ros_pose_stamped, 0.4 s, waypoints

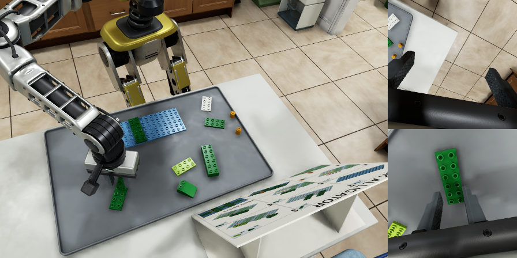R 488 -378 51, -1 0 -100, -66 -75 0, 32. L 348 247 330, 0 0 -100, 0 100 0, 110. Base. Camera 834 -446 711, -45 40 -80, 59 80 6
right_pose: {position: {x: 0.4884, y: -0.3777, z: 0.0508}, orientation: {x: 0.935, y: -0.356, z: -0.003, w: 0.000}}
right_gripper: {position: 0.0315}
left_pose: {position: {x: 0.3479, y: 0.2469, z: 0.3304}, orientation: {x: 0.001, y: -1.000, z: -0.001, w: 0.001}}
left_gripper: {position: 0.1100}
base: {forward: 0.0000, left: 0.0000, turn_left: 0.000}

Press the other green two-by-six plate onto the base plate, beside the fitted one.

right_pose: {position: {x: 0.4970, y: -0.3856, z: 0.0309}, orientation: {x: 0.930, y: -0.369, z: 0.000, w: 0.001}}
left_pose: {position: {x: 0.3478, y: 0.2469, z: 0.3304}, orientation: {x: 0.001, y: -1.000, z: -0.001, w: 0.001}}
